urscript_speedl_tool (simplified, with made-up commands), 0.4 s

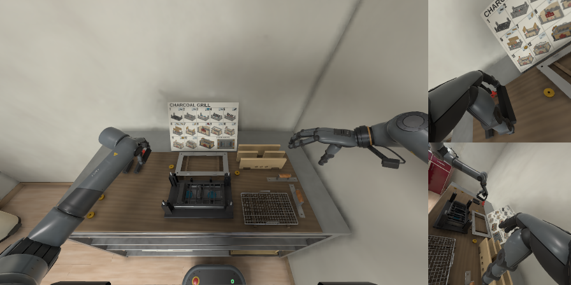R 335 391 336, -26 95 15, -82 -30 48, 96, tips 17 -13 122, 29 106 123, 6 107 125, -18 107 121. L -353 553 464, -1 100 -6, 10 -6 -99, 54, tips 16 2 124, 28 -94 126, 6 -44 64, -13 -42 56. Base. Head 0 45. Camera 694, 0 71 71, 100 0 0

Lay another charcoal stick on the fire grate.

right: speedl(in_tool([0.000, 0.000, 0.000, 0.00, 0.00, 0.00]), a=5)
right: rq_move(0)
right: set_thumb([0.000, 0.000, 0.000])
right: set_index([0.000, 0.000, 0.000])
right: set_middle([0.000, 0.000, 0.000])
right: set_ring([0.000, 0.000, 0.000])
left: speedl(in_tool([0.176, 0.134, -0.067, -0.25, -0.03, 0.00]), a=5)
left: rq_move(149)
left: set_thumb([0.000, 0.000, 0.000])
left: set_index([0.000, 0.000, 0.000])
left: set_middle([0.000, 0.000, 0.000])
left: set_ring([0.000, 0.000, 0.000])
set_base([0.000, 0.000, 0.000])
set_head([0.00, 0.00])
